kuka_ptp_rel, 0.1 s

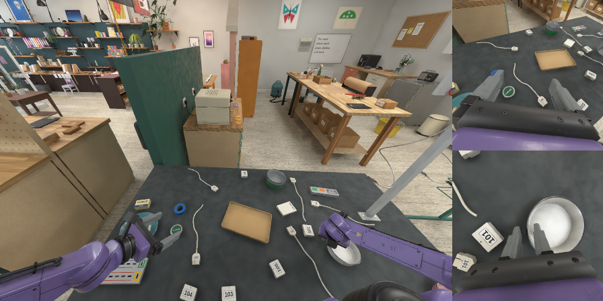R joints 91 115 51 121 23 71 60, 265 -562 36, 9 -36 -93, -82 -56 14, 26. L joints 121 60 38 135 9 16 68, 452 76 230, 49 -69 -53, -84 -53 -9, 94. Torso joints 781. Base. Camera 132 -30 753, 76 -27 -59, -34 -94 0

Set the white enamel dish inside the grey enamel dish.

R: PTP_REL {A1 -0.02, A2 -0.02, A3 0.10, A4 -0.04, A5 0.10, A6 0.11, A7 -0.14}
R: GRIP(0.5)
L: PTP_REL {A1 -0.03, A2 -0.05, A3 0.03, A4 -0.03, A5 0.01, A6 0.01, A7 0.02}
